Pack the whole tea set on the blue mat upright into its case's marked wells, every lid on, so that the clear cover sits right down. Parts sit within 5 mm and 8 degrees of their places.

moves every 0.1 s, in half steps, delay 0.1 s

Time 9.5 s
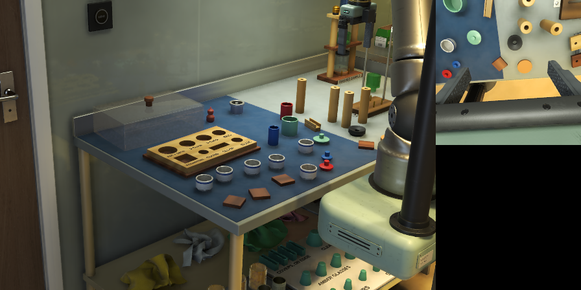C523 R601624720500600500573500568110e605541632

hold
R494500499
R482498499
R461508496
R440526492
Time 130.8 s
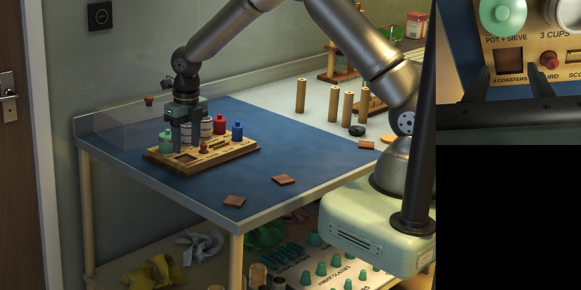C523 R484672651500600500571500570053e547558619

R569468480500508500504
R589482475500510500500
R600492472500510500500
R604500473500510500500
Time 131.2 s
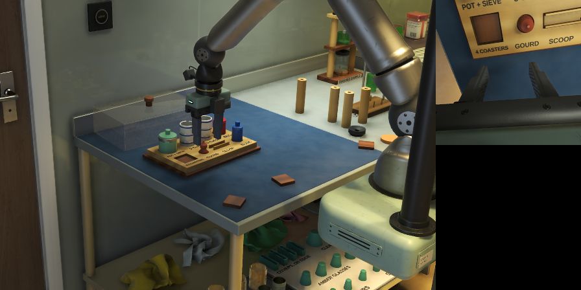C523 R500666646500600500576500565057e558548615

R604504473498512499500
R604512473498512499500
R602518472501510498500
R598524474501510498500
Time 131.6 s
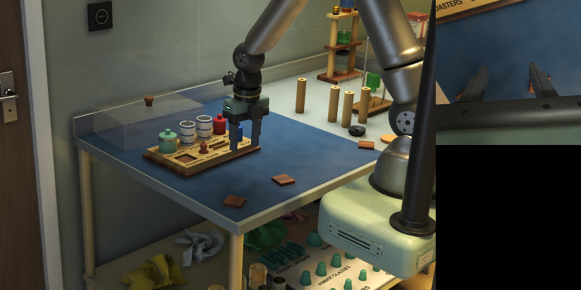C523 R524668639499600500581500558057e570539609

R594532474498510499500
R580542477498510499500
R560546484500510500500
R535540492
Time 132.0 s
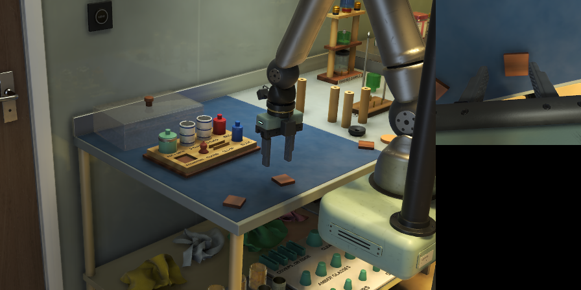C523 R543676634500600500586500552057e576536608

R514528496
R503514499501502498500
R500504500
hold
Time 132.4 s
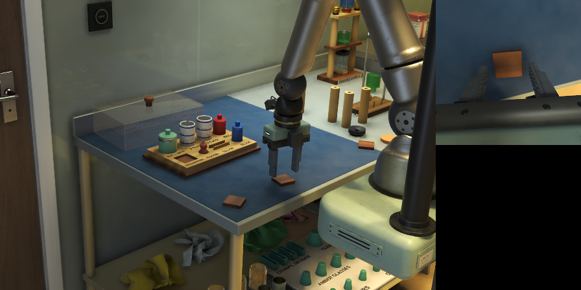C523 R546681633500600501587500550057e572538611

hold
R500510500
R500522500
R499522502
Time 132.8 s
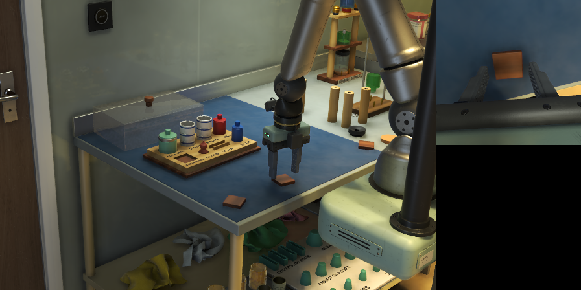C523 R546683633500600501587500550057e571539612

R500516500
R500510500
hold
hold
